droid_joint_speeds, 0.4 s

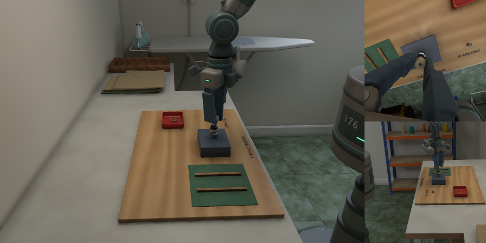R joints 13 42 104 0 33 -142, 563 -124 112, 0 0 -100, -78 -63 0, 23. Torso joints 253. Camera 874 569 472, -26 -86 -45, -96 29 -1

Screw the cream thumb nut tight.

[-0.03, -0.01, 0.03, 0.00, -0.02, 1.60, 1.00, 0.000]
